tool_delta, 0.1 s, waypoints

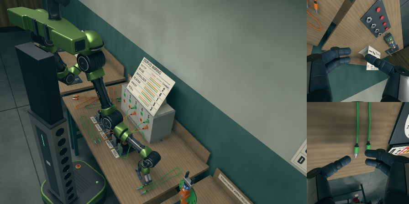R 78 1300 895, 1 97 -23, 61 -19 -77, 30, tips 0 -24 130, 12 23 131, -12 23 131. L -502 1014 1953, -14 85 51, -93 -29 23, 30, tips 0 24 129, 12 -23 131, -12 -23 131. Base. Camera 1359, 7 59 81, 99 -11 0

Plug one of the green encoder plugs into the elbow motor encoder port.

R489501531505498519501t500500500i500501500m500501500 L500501501500500501501t500500500i500500500m500500500 B500500500
